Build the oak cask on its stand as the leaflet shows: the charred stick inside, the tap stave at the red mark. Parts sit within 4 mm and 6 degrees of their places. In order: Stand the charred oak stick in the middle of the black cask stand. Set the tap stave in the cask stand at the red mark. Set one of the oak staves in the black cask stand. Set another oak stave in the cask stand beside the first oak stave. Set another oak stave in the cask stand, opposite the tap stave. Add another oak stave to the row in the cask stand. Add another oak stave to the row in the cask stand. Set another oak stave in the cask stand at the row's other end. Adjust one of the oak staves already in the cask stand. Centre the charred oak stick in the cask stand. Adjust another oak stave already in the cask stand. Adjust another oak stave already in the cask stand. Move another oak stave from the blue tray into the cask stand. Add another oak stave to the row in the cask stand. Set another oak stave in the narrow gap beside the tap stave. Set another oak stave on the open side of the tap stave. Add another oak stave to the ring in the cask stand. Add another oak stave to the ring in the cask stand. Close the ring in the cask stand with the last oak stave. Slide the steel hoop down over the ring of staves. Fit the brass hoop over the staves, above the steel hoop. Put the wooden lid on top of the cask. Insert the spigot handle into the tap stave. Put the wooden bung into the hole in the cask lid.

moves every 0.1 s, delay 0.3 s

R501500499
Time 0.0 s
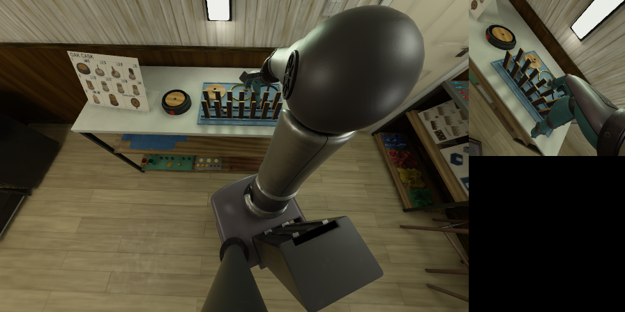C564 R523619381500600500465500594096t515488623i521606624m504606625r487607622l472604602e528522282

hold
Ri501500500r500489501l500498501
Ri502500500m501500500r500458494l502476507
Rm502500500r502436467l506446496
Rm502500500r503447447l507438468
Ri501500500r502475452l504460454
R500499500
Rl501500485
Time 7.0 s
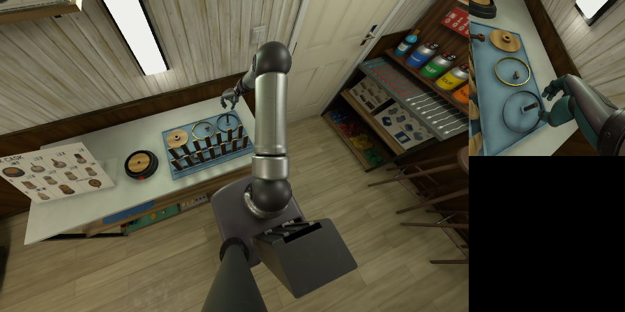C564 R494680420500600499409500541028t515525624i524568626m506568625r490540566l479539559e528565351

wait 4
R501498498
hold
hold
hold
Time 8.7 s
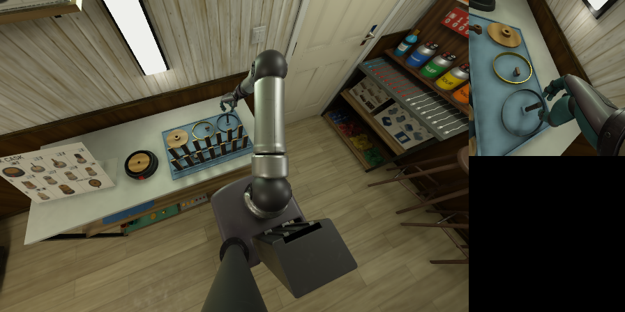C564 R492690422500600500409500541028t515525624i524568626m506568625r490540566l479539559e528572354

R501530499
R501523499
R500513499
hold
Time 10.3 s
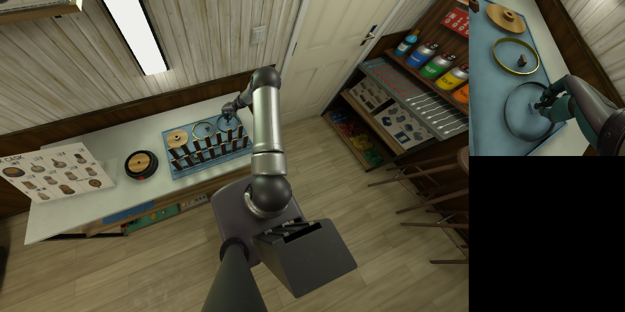C564 R492708423500600500409500541009t515533625i524555626m506557626r490540566l479539559e529588360

Rt501512496
Rt501509497r500500497l501500497
Rr500500497
Rl501501497
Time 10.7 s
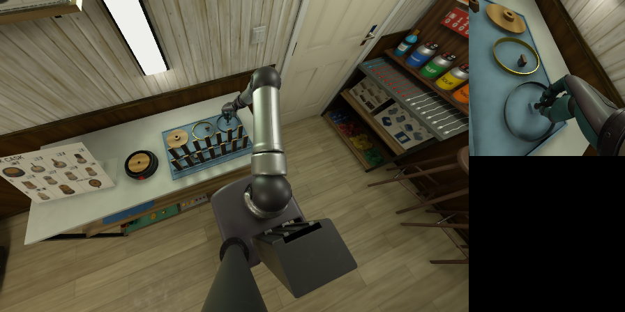C564 R492708423500600500409500541007t515534624i524554626m506557625r490540564l479539558e529588360

Rr500500497
hold
Rr500501497l500500498
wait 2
R500491499r500501498l500501498
R500482499
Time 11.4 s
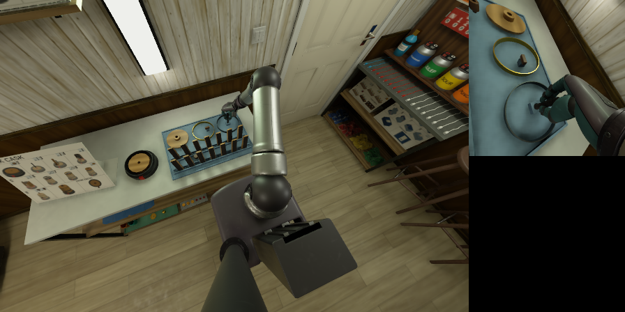C564 R492708423500600500409500541007t515534624i523554626m506557625r490540559l479540554e529588360

R500471499
R501464497500501500500t500508498r500501499l500501499
R504459491500506500500
R507458481500512500500
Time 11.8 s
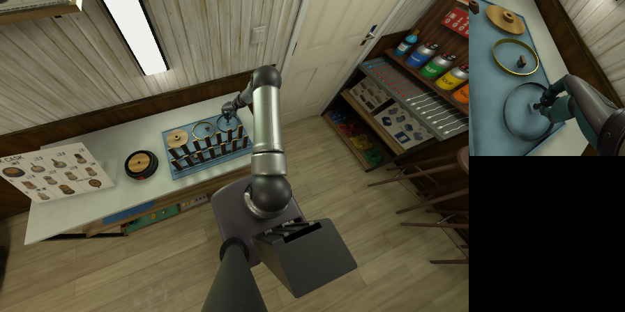C564 R492706423500600500409500541007t515534624i523554626m506557625r490541557l478541552e529586359

R512461469500520500500r499502500e511447474
R515466460500525500500t501510497e520448470
R515472459499525500500t501511497i499495498m500494497e527457471
R514478463499522499500t501513496e535469475
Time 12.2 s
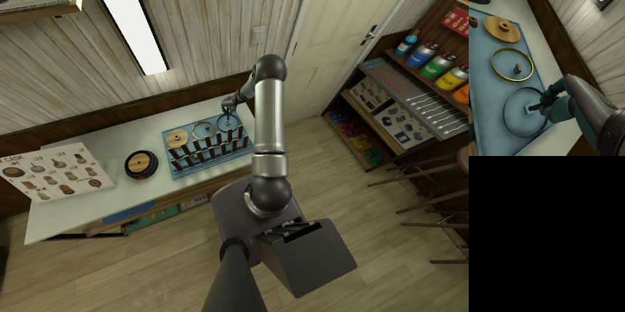C564 R493693420500600500411500547007t515534624i523554626m506557625r490542556l478542551e530574355

R511484472499517499500t501512496e536482481
R508488480499512499500e533491486
R505493488m499493497e522497492
R502496493500503500500e510499496
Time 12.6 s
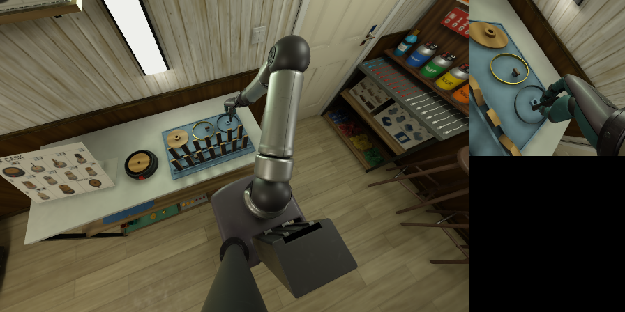C564 R498683408500600500428500569006t515534624i523554626m506557625r490543556l478542551e539558346

Re501499499
hold
hold
hold
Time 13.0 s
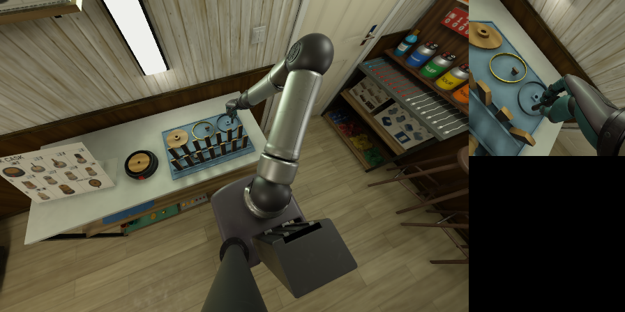C564 R499680403501600500436501577006t515534624i524554626m506557625r490543556l478542551e548556342

hold
B500502500
B500507500
B500514500
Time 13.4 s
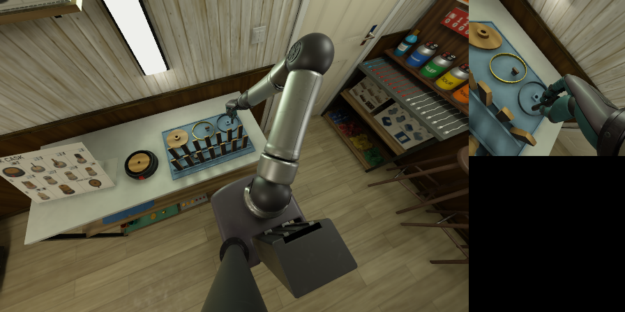C564 R499680403501600500436500577006t515535624i524554626m506557625r490543556l478542551e548556342

B501521501
B501529501
B502536501
B502542500
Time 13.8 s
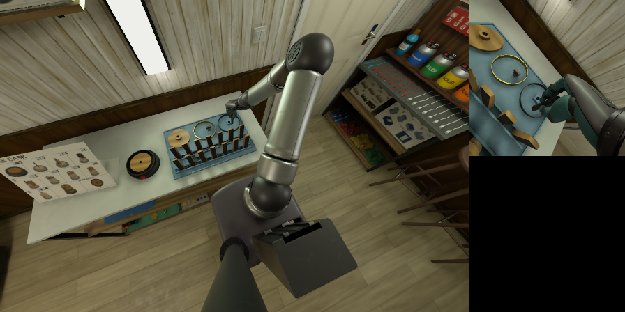C564 R499680403500600500436500577006t515535624i524554626m506557625r490543556l478542551e548556342

B502547501
B502553501
B502558501
B502562501
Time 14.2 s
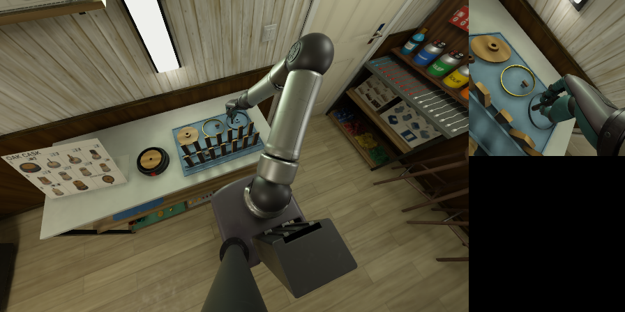C564 R499680403500600500436500577006t515535624i524554626m506557625r490543556l478542551e550556342

B502566502
B503569502
Rt500511497i499494498 B503571501
B503572501
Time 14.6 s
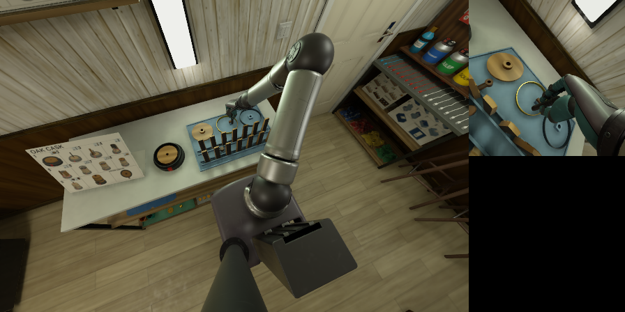C564 R499680403500600500436500577006t515535624i524554626m506557625r490543556l478542551e551556343

B502572502
B502572502
B503572501
B503570501
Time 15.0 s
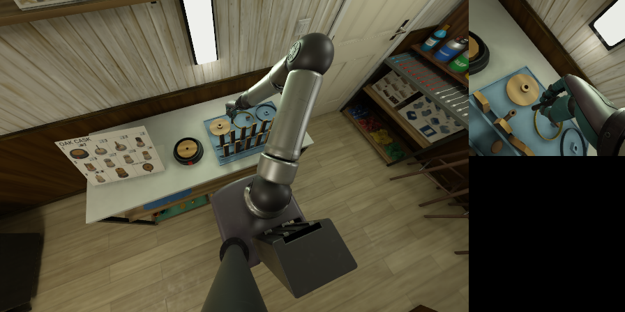C564 R499680403501600500436500577006t515534624i524553625m506557625r490543556l478542551e552556343

B503567502
B502564502
B502560501
B502555501
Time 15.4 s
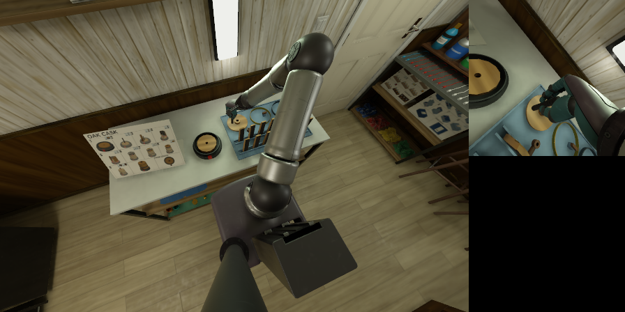C564 R500680403501600500436501577006t515534624i524553625m506557625r490543556l478542551e552556343

B502550501
B502545501
B502539501
B501532501
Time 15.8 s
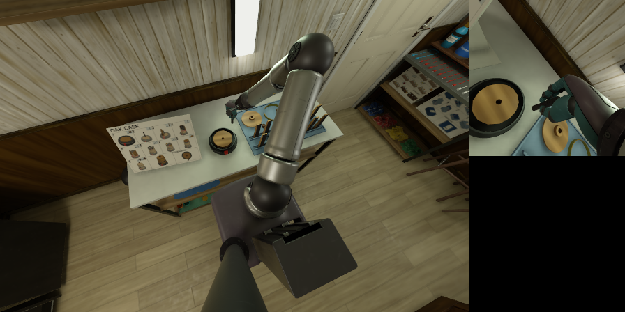C564 R500680403501600500436501577006t515534624i524553625m506557625r490543556l478542551e551556343

B501525500
B501518500
B501511500
hold
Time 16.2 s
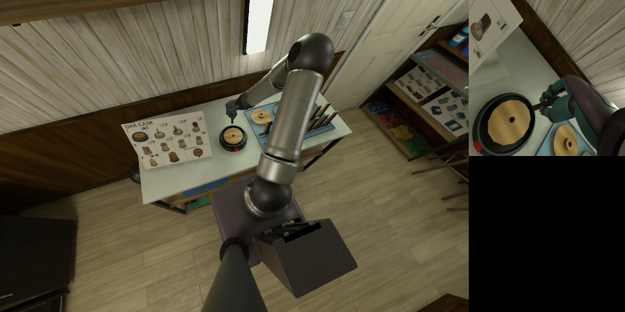C564 R500680403501600500436501577006t515534624i524553625m506557625r490543556l478542551e550556342

hold
hold
hold
hold
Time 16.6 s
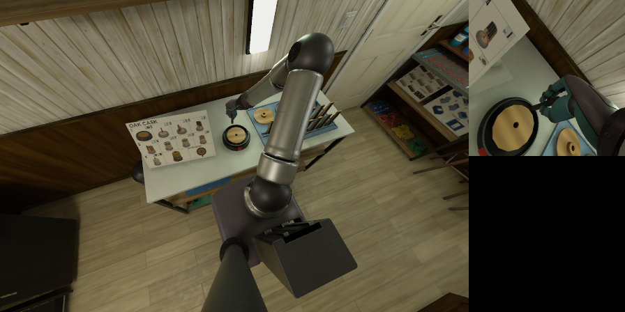C564 R500680403501600500436501577006t515534624i524553625m506557625r490543556l478542551e549556342

R503500493e523507498
R508501486500501500500
R514502478
R517502474500502501500
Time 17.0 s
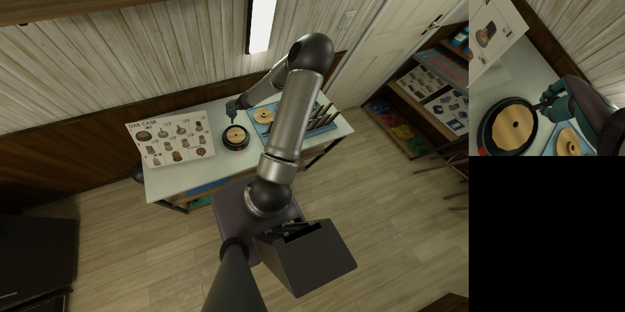C564 R499680403501600500436500577006t515534624i524553625m506557625r490543556l478542551e548556342

R515508476
R511513481
R506516488
R503513494501500500500
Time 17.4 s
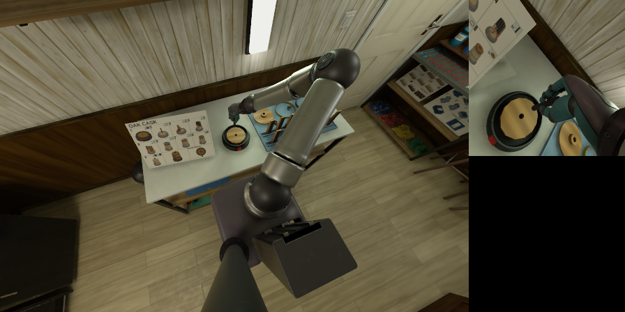C564 R504681396500600499437501578006t515534624i524553625m506557625r490543556l478542551e566563339

R501509497
hold
hold
hold
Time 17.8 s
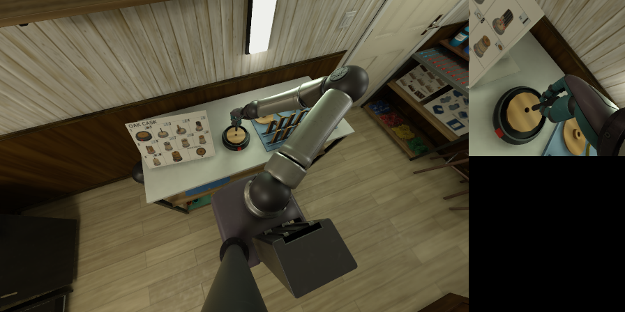C564 R506686393500600500437500578006t515534624i524553625m506557625r490543556l478542551e577572337

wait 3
R499506499e505511502
R498513498e508520504
R498518498e510526505
R499518499e508526505
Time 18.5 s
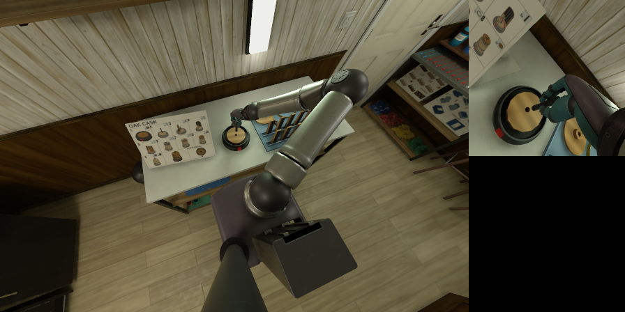C564 R506687393500600500438500578006t515534624i524553625m506557625r490543556l478542551e579574337

R499516499
R500514499
R500511499
R500509499
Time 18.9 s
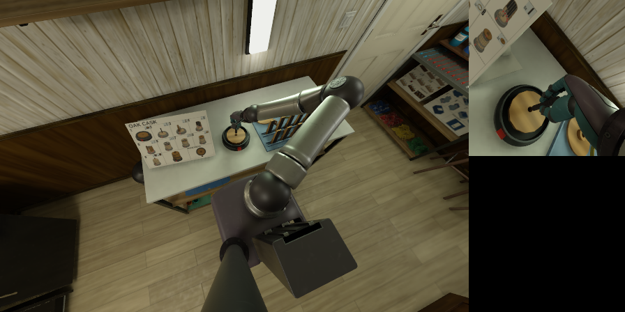C564 R505692392500600500437500578006t515534624i524553625m506557625r490543556l478542551e582581339

R500506499
R500505499
R500504499
R500505499
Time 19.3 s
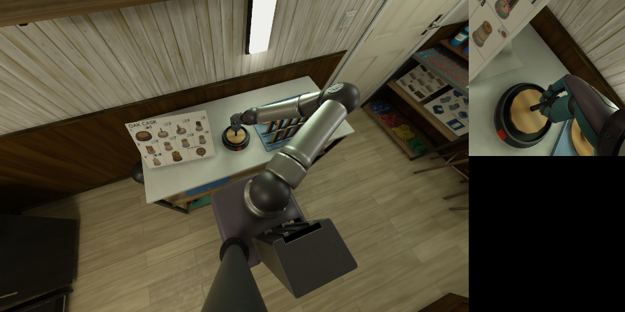C564 R505696392500600500437500578006t515534624i524553625m506557625r490543556l478542551e583587340

R500505499
R500506499
R500506499
R500506499
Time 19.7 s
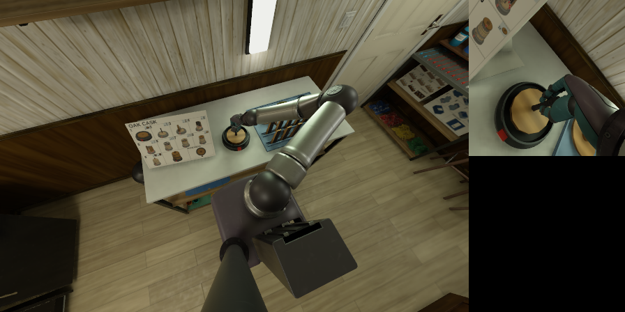C564 R505698392500600500437500578006t515534624i524553625m506557625r490543556l478542551e584589340

R500504499
hold
hold
R499500498
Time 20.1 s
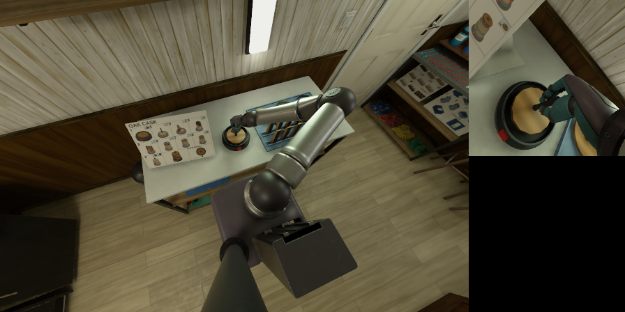C564 R505700392500600500438500578006t515534624i524553625m506557625r490543556l478542551e584591340

hold
hold
hold
R500501499
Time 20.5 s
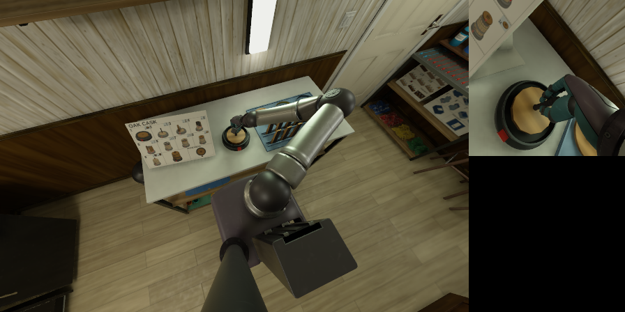C564 R505701392500600500438500578006t515534624i524553625m506557625r490543556l478542551e584592340

R500504500
R500505500
R500504499
R500502499
